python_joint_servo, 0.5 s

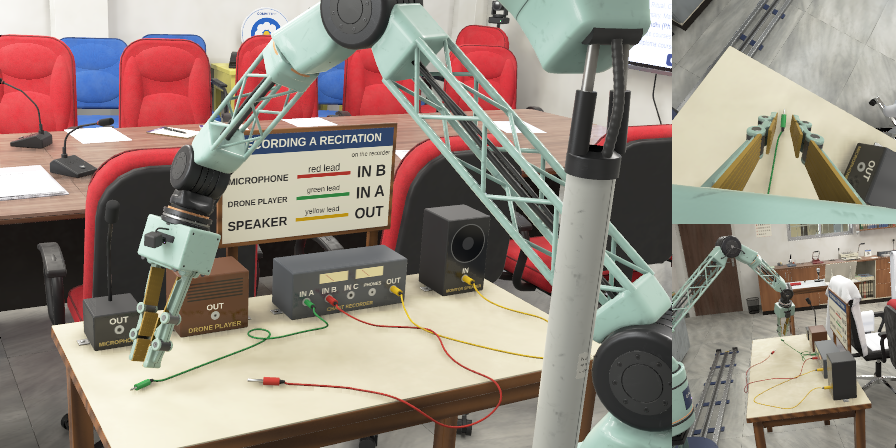R joints -28 45 93 32 45 -109, 718 512 68, -15 34 -93, 92 40 0, 28. Torso joints 21. Base. Camera -739 888 780, 85 -44 -29, -44 -90 5
arm.servo_j([-0.491, 0.780, 1.623, 0.555, 0.790, -1.898])
arm.gripper.move(0.028)
torso.move(0.021)
base.move(0.000, 0.000, 0.000)

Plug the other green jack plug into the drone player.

arm.servo_j([-0.492, 0.827, 1.620, 0.574, 0.761, -1.955])
